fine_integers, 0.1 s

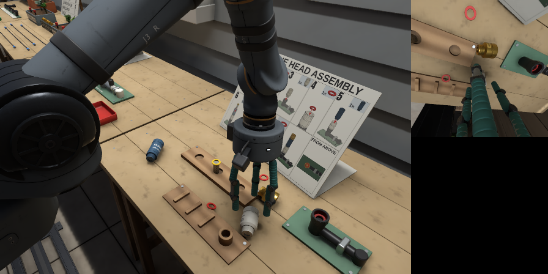R 455 -268 60, -12 -8 -99, 73 -68 -3, 65. Base. Camera 45 -420 557, 67 46 -59, 55 -83 -2
45467,-26760,5954,28450,12497,-2270,6512,0,0,0

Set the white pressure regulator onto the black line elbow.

45127,-26780,4275,27935,12230,-2359,6512,6,21,-1
